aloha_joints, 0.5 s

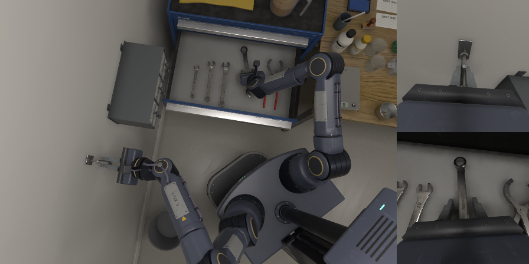R joints 23 64 14 100 43 -46 131, 571 -299 15, 56 -31 -77, -48 -87 0, 44. L joints -18 6 -21 116 -110 48 -66, 507 421 435, 66 67 -35, 71 -70 1, 10. Torso joints 529. Camera 291 194 1352, 13 -8 -99, -58 -81 -1
[-0.313, 0.097, -0.373, 2.020, -1.924, 0.843, -1.154, 0.09, 0.405, 1.120, 0.249, 1.744, 0.755, -0.804, 2.292, 0.40, 0.529]

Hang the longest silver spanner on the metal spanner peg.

[-0.313, 0.100, -0.374, 2.018, -1.918, 0.843, -1.162, 0.00, 0.406, 1.121, 0.248, 1.744, 0.753, -0.804, 2.293, 0.00, 0.529]
